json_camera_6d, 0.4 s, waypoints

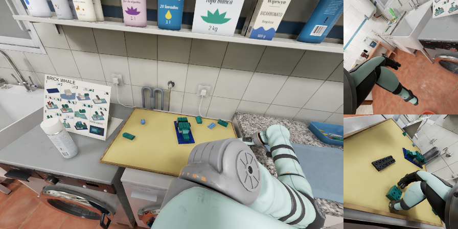R 344 197 677, -7 79 61, -87 -35 34, 45, tips 12 10 104, 20 68 105, 6 68 105. L -548 245 171, -7 79 61, 91 30 -28, 81, tips 13 10 103, 18 -89 104, 3 -90 105. Base. Head -66 36. Camera 1432, 7 -79 -61
{"right": {"position": [0.344, 0.197, 0.677], "rotation": [-0.482, 0.512, -0.711, -0.873, -0.348, 0.341], "gripper": 0.045, "thumb": [0.012, 0.010, 0.104], "index": [0.020, 0.068, 0.105], "middle": [0.006, 0.068, 0.105]}, "left": {"position": [-0.548, 0.245, 0.171], "rotation": [0.408, -0.537, 0.738, 0.910, 0.301, -0.284], "gripper": 0.081, "thumb": [0.013, 0.010, 0.103], "index": [0.018, -0.089, 0.104], "middle": [0.003, -0.090, 0.105]}, "base": [0.000, 0.000, 0.000], "head": [-1.150, 0.629]}

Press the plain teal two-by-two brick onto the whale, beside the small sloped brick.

{"right": {"position": [0.343, 0.205, 0.684], "rotation": [-0.482, 0.515, -0.709, -0.874, -0.342, 0.346], "gripper": 0.032, "thumb": [0.012, 0.017, 0.104], "index": [0.020, 0.060, 0.105], "middle": [0.006, 0.060, 0.105]}, "left": {"position": [-0.548, 0.245, 0.171], "rotation": [0.408, -0.538, 0.738, 0.910, 0.301, -0.285], "gripper": 0.081, "thumb": [0.013, 0.010, 0.103], "index": [0.018, -0.089, 0.104], "middle": [0.003, -0.090, 0.105]}, "base": [0.000, 0.000, 0.000], "head": [-1.150, 0.629]}
